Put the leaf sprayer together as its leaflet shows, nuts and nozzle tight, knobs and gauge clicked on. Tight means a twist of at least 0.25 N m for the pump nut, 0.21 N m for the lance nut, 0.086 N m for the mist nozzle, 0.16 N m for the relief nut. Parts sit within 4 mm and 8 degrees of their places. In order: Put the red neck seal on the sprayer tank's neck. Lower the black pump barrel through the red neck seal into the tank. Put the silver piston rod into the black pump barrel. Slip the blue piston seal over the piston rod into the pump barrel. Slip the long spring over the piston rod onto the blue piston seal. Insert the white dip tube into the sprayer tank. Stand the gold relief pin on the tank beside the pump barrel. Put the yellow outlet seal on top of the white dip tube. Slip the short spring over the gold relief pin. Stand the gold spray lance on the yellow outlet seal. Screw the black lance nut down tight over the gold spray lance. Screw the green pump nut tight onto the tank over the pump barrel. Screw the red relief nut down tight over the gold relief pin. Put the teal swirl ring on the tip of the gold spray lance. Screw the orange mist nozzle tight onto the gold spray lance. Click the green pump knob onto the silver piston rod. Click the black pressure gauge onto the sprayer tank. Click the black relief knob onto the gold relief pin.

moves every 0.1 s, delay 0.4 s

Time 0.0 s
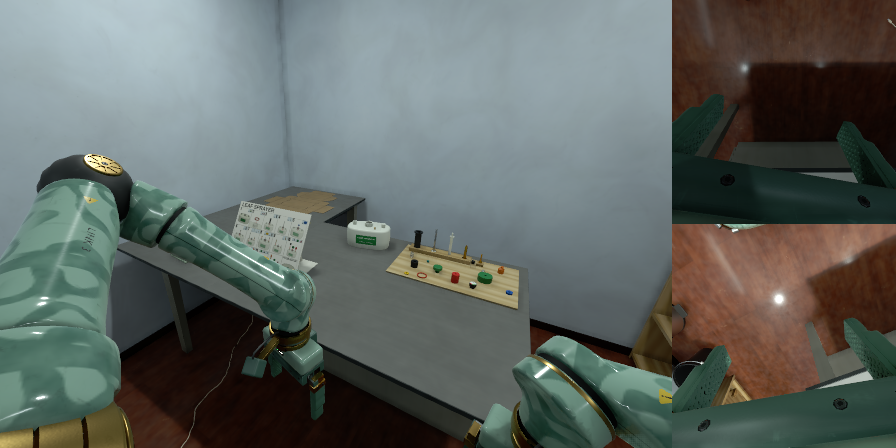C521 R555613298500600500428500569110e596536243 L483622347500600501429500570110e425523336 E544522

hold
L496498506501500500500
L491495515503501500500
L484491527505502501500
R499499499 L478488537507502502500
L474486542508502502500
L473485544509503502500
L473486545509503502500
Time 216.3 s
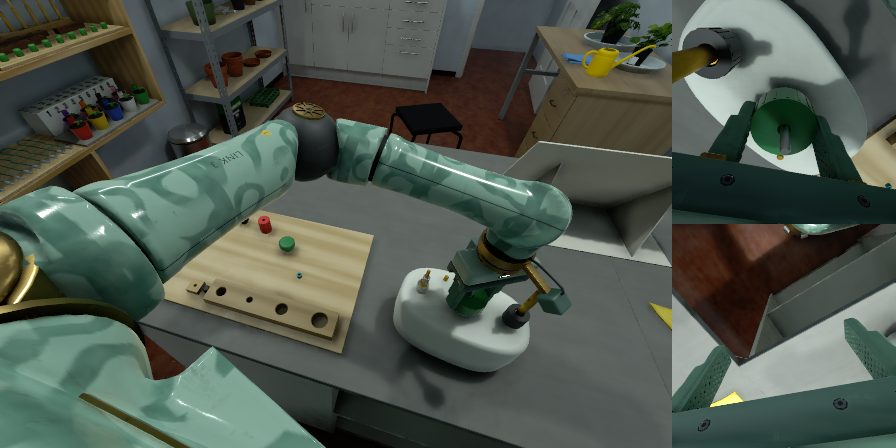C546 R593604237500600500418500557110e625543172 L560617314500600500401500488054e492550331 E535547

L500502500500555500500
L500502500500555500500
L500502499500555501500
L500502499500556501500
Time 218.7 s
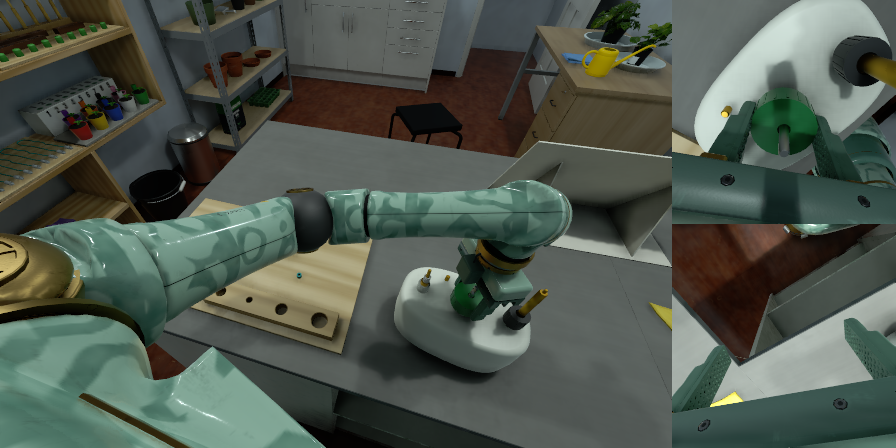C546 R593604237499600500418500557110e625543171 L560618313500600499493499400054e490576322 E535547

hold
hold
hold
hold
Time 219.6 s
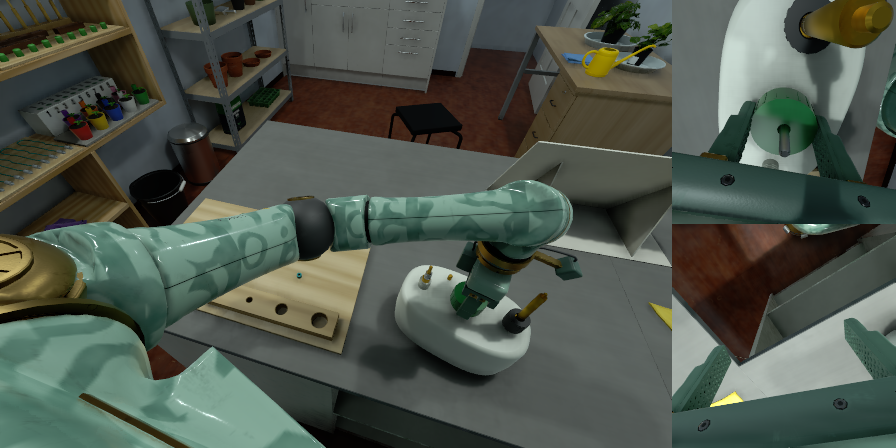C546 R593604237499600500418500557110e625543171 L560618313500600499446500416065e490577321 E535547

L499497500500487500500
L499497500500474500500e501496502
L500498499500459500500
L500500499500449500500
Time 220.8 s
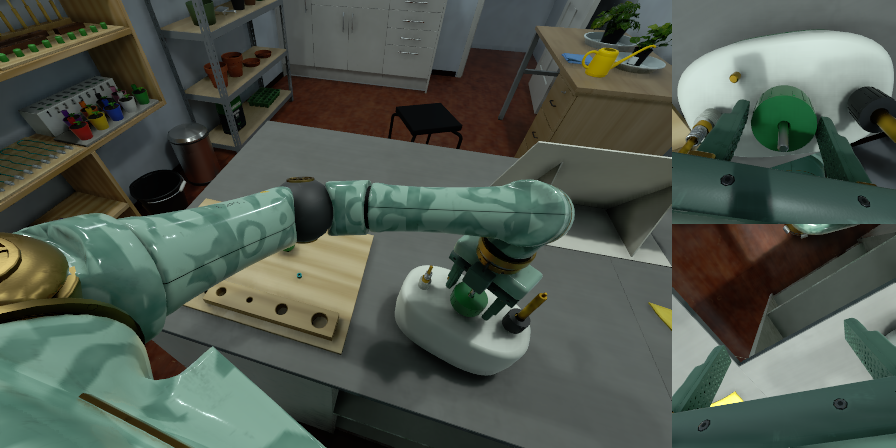C546 R593604237500600500418500557110e625543172 L560617314500600500576500435065e489571325 E535547

L499500500499446500500e500493503
L500500500500445500500
L500500500500446500500
L500499499500446499500
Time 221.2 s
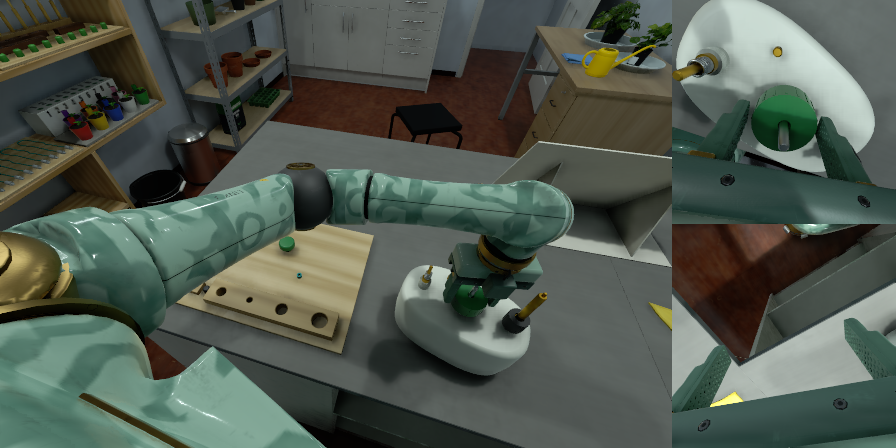C546 R593604237499600500418500557110e625543172 L560617313500600500599500511065e490566327 E535547

L499499499500445499500
L499499500500446500500
L499500500500445500500e501493502
L500500499500446500500
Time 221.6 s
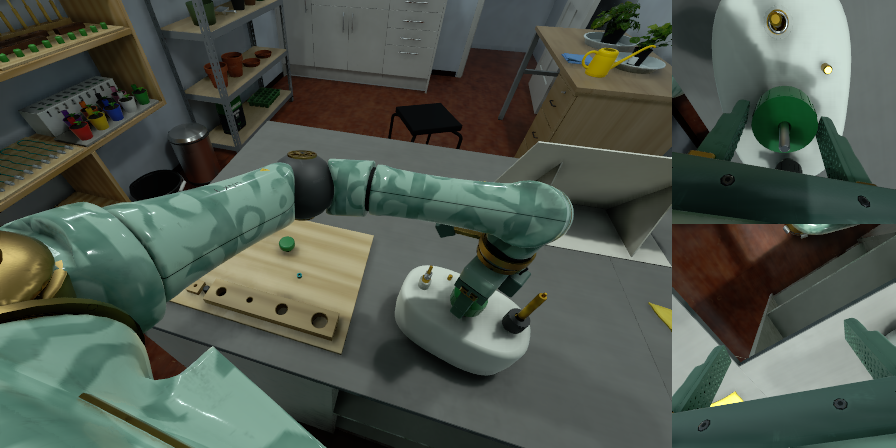C546 R593604237499600500418500557110e625543172 L560617314500600500558500581065e490563329 E535547

L500500500500446499500
L499499500500445499500
L499499500500446500500
L499499500500446500500
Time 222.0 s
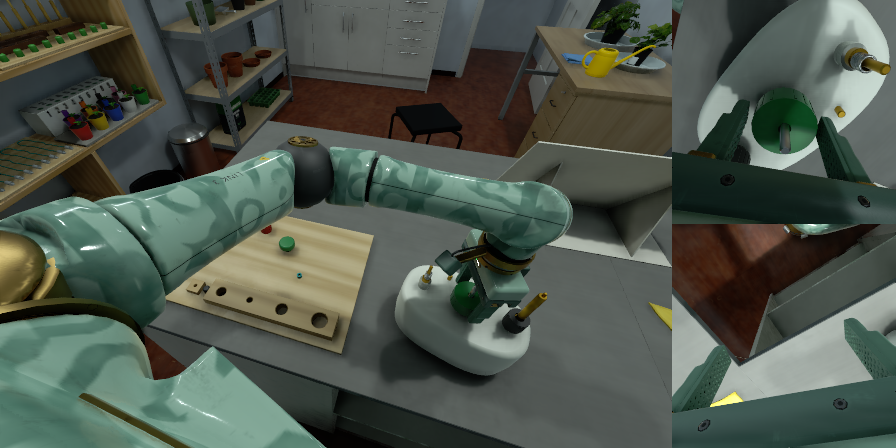C546 R593604237499600500418500557110e625543172 L560617313500600500480499598065e490559330 E535547

L500500499500445499500
L500500499500446499500
L499499500500445500500
L499499500500458500500
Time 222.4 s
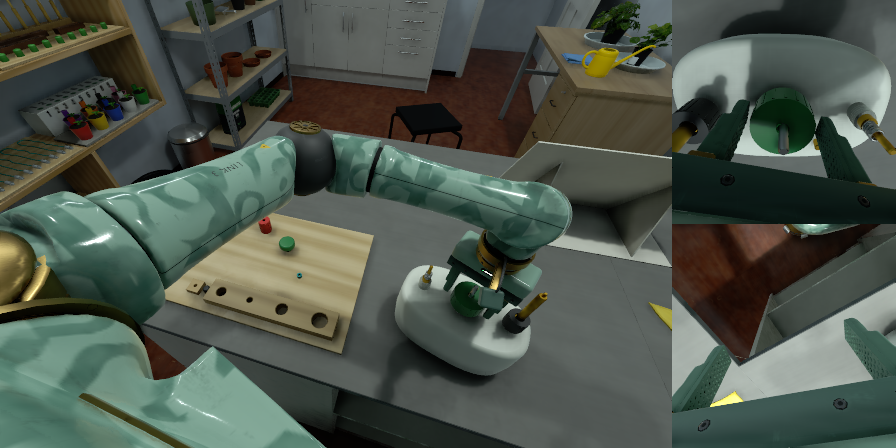C546 R593604237500600500418500557110e625543171 L560617314500600501414499551065e491553331 E535547

L500500500500480499500
L500499499500495499500
hold
L499500500
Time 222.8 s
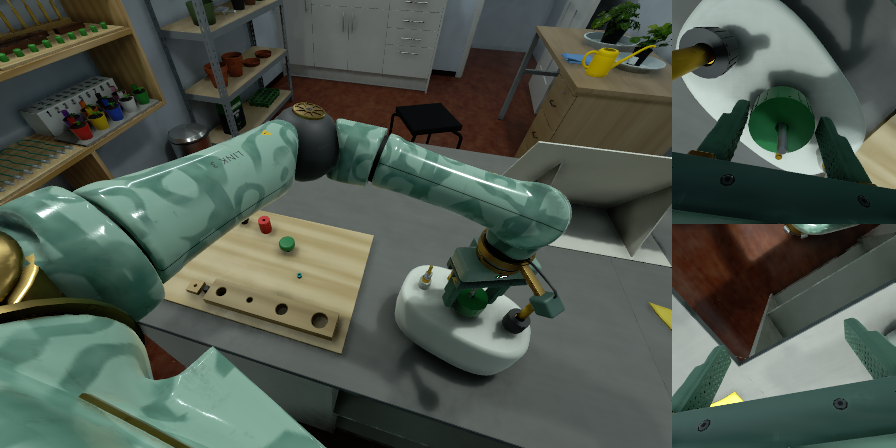C546 R593604237500600500418500557110e625543172 L560617314500600500402500478065e492548331 E535547

L499500500500501500460
L500500500500500500460
L500500500500500500460
L500499500500500500490
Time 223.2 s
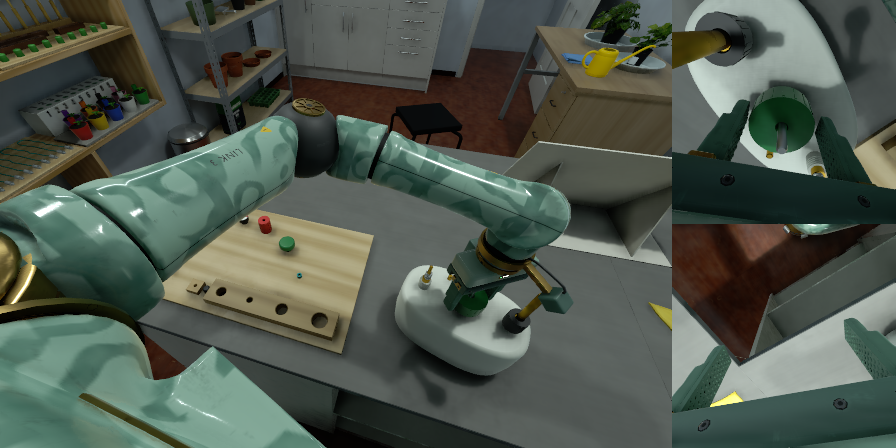C546 R593604237499600500418500557110e625543172 L560617314500600500403500474065e491548331 E535547

L500500500500505500490
L500502500500512500490
L500502499500525500500e499511499
L500502499500539501500
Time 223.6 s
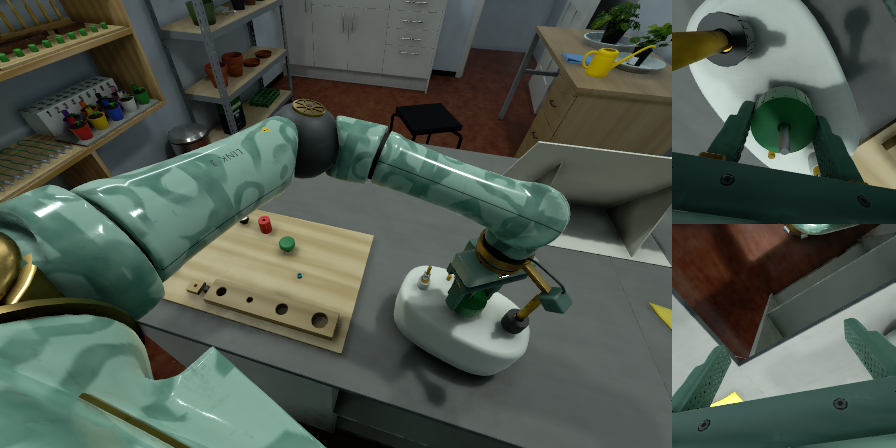C546 R593604237500600500418500557110e625543172 L560617314500600500403500474055e492548331 E535547

L500502499500548501500
L500502499500551501500
L500502499500552501500
L500502499500552501500
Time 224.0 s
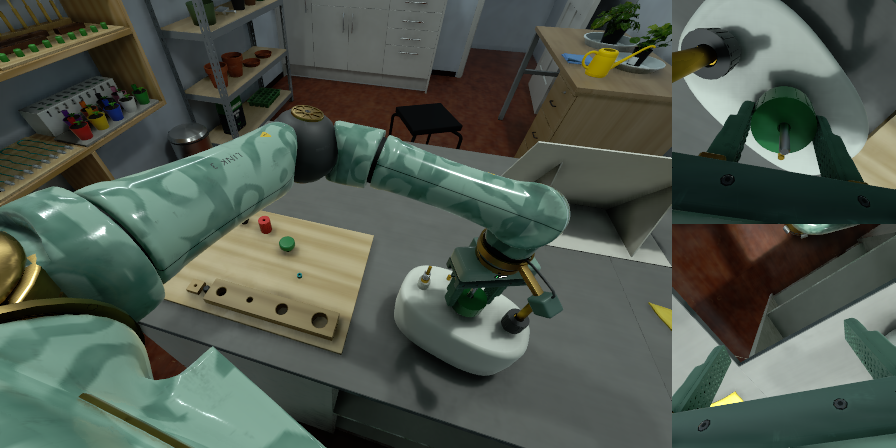C546 R593604237500600500418500557110e625543171 L560617314500600500401500510055e491551331 E535547

L500501500500552501500
L500501500500551501500
L500501499500551501500
L500501499500551501500
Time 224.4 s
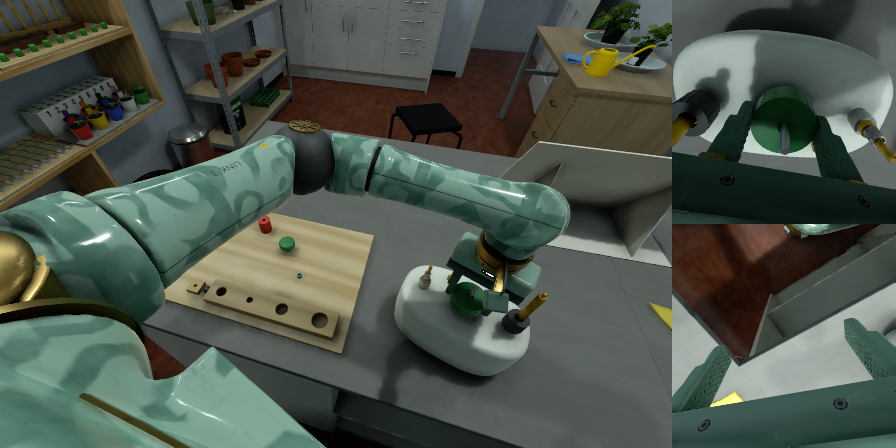C546 R593604237500600500418500557110e625543171 L560617314501600500436500577055e490556331 E535547

L500501499501551501500
L500501499501551501500e500513496
L500501500501551500500
L500500500500551500500
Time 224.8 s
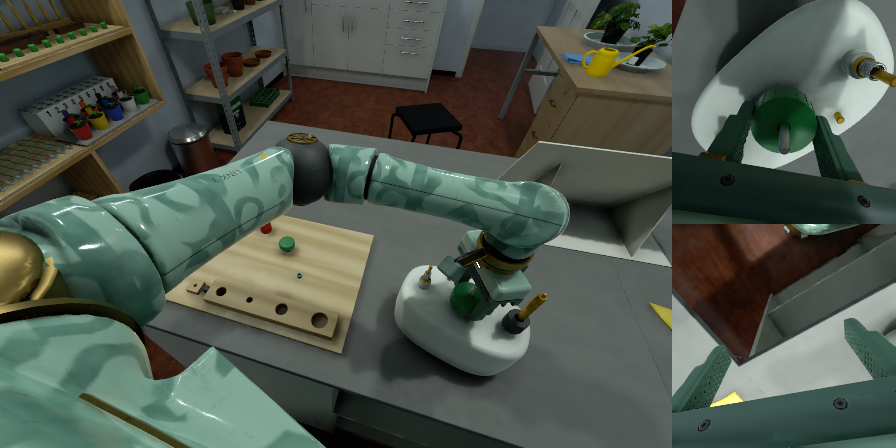C546 R593604237500600500418500557110e625543171 L560617313500600500507500600055e490559330 E535547

L500500500500552500500
L500500500500551500500
L500500499500551500500
L500500499500551500500
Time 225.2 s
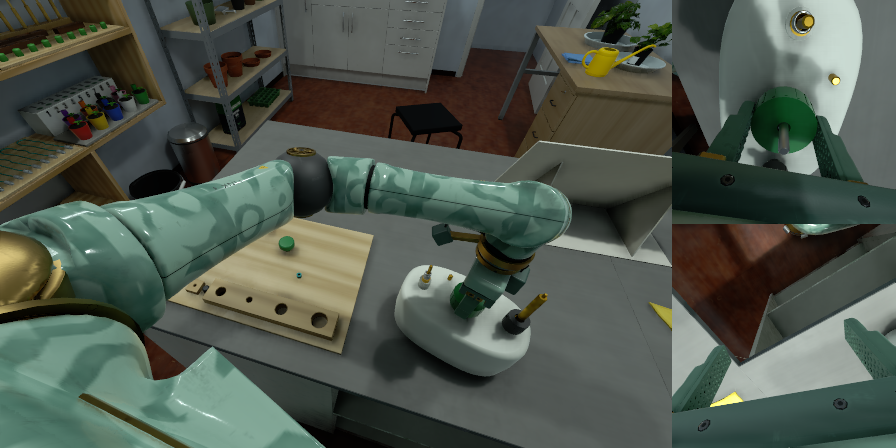C546 R593604237499600500418500557110e625543171 L560617313500600500574500567055e489564328 E535547

L500500499500550500500
L500499500500550500500e500510494
L500499500501545500500
L500499500501536500500
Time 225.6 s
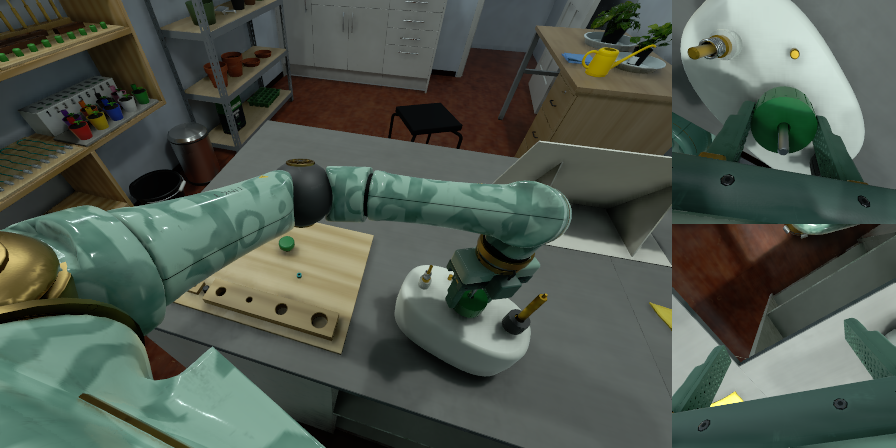C546 R593604237500600500418500557110e625543171 L560617313500600500600500495055e489567327 E535547

L500499500500523500500
L499499500500510500500
hold
hold
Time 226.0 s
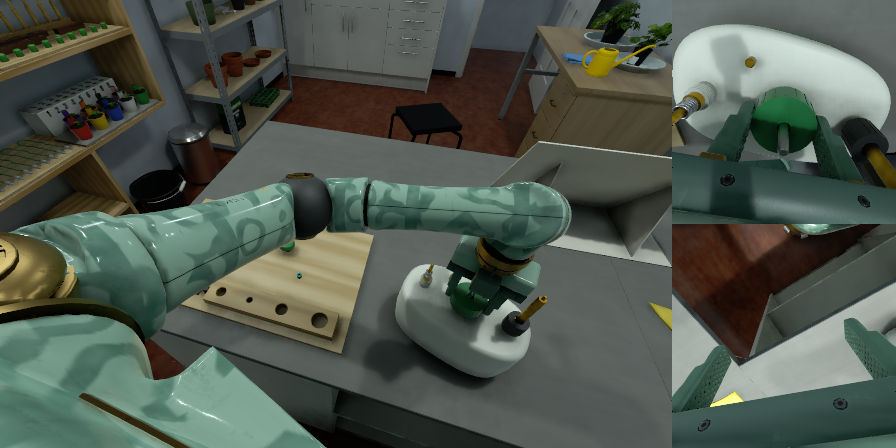C546 R593604237499600500418500557110e625543171 L560618313500600500576500435055e489571325 E535547

hold
L500503499
L500507499500502500500
L500507499500510500500
L500507499500517501500
L500507499500521501500
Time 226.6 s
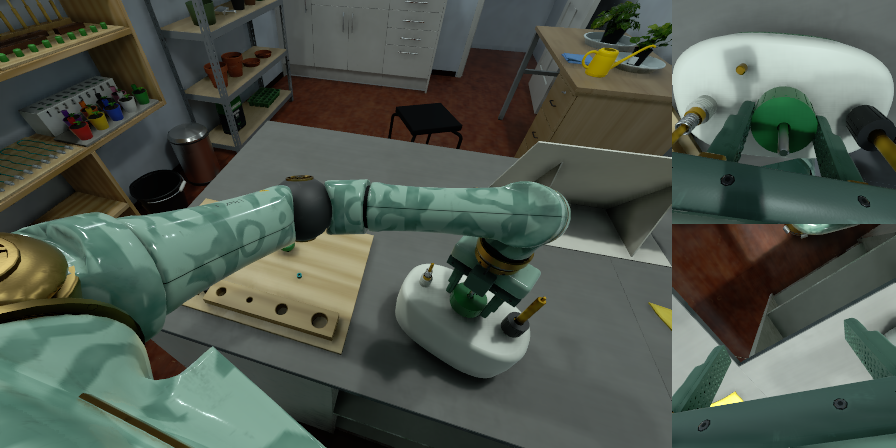C546 R593604237500600500418500557110e625543172 L560618314500600500570500429055e489572325 E535547

L500507499500521501500
L500507500500513500500
hold
L499507499500502501500
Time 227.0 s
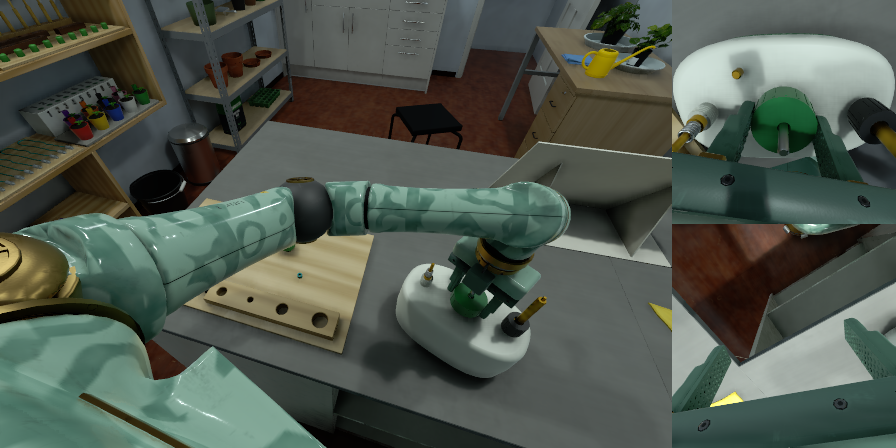C546 R594604237500600500418500557110e625543172 L561618314500600500557500418055e490572324 E535547

hold
hold
L499507499500509501500
L499507499500515501500
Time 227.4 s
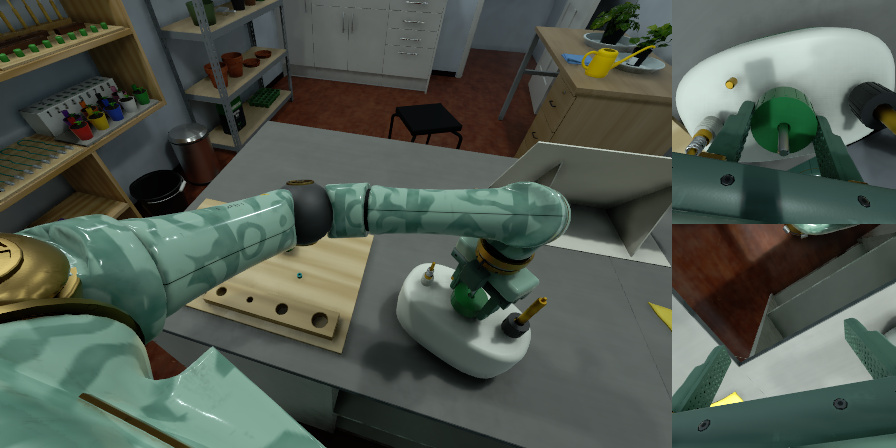C546 R593604237500600500418500557110e625543172 L561618314501600500544500410055e490573324 E535547

L499507499500512501500
L498507500
hold
hold
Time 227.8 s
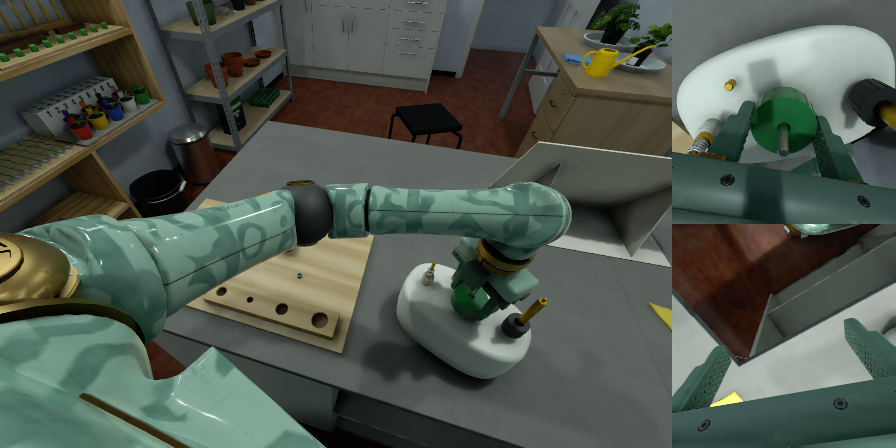C546 R593604237500600500418500557110e625543172 L561618314500600500535500406055e490573324 E535547

L498504500
L498501500500500501500
L498501500500491500500
L498501500500480500500
L499501500500475500500
L499501500500474500500e500499501
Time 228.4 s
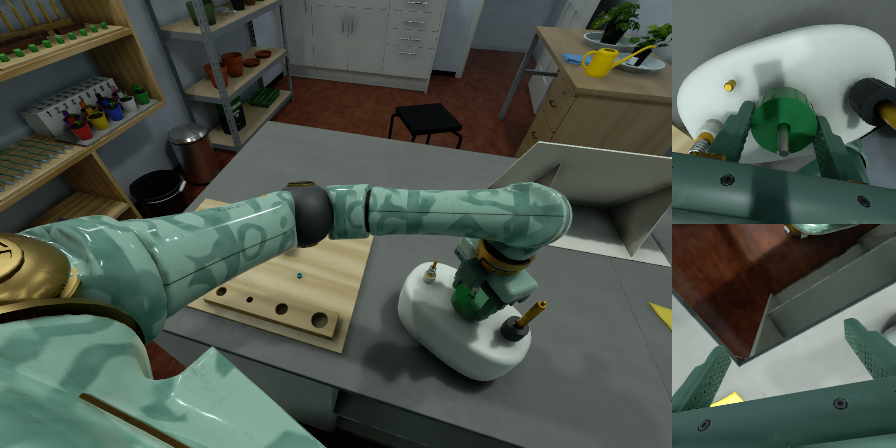C546 R593604237499600500418500557110e625543172 L561618313500600500532500405055e490573324 E535547

L500501500500474500500
L500501500500474500500
L499501500500474500500
L499501500500476500500
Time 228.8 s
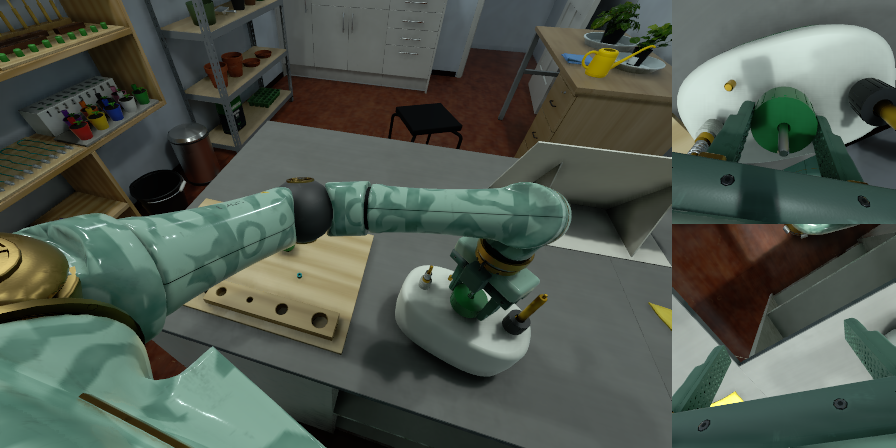C546 R593604237500600500418500557110e625543172 L560618314500600500557500418055e489572325 E535547

L500501500500484500500
hold
hold
L499501500500499500510
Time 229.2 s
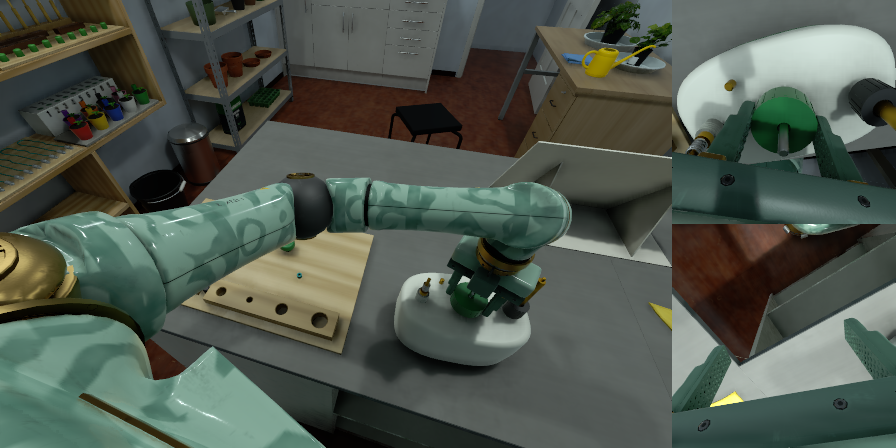C546 R593604237500600500418500557110e625543172 L560618314500600500586500448055e489570326 E535547

L499501500500499500509
L499501500500500500500
hold
L500498500
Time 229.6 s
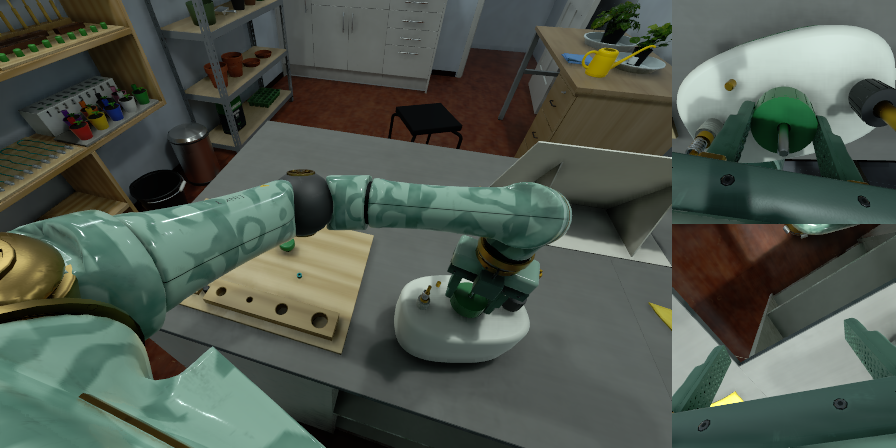C546 R593604237500600500418500557110e625543172 L560618314500600500588500453055e490570326 E535547

L500495500
L500491499
L499484499
L499477500
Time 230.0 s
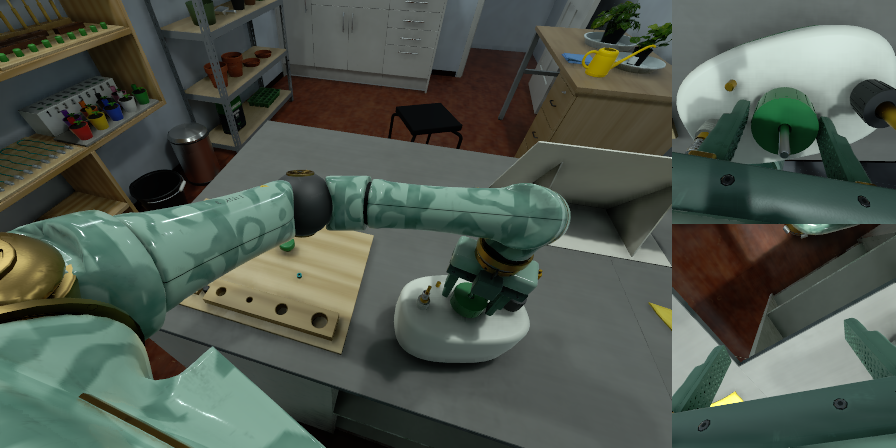C546 R593604237500600500418500557110e625543171 L560618313500600500588500453064e489570326 E535547

L500471500
L498469501500499500500
L491470506500496500500
L481476512500492501500e484484514
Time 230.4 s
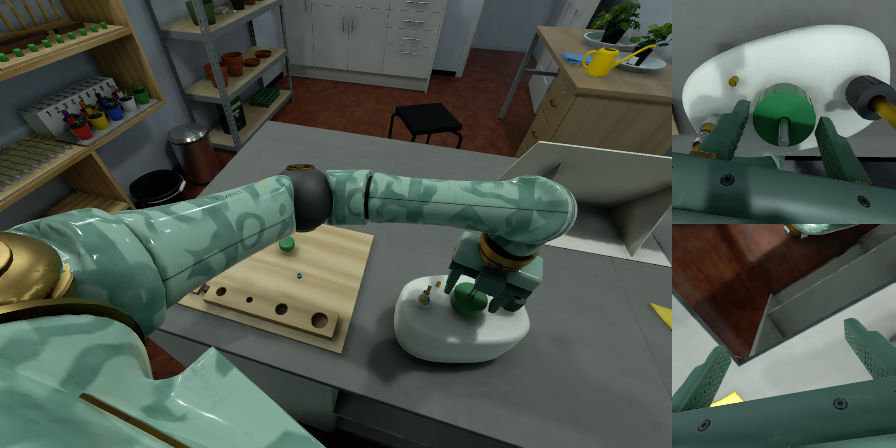C546 R593604237499600500418500557110e625543171 L560613313500600500588500453064e490565327 E535547

L468490520500488501500e471494516
L459505526500487500500
L456512528499487500500
L455513529499486501500
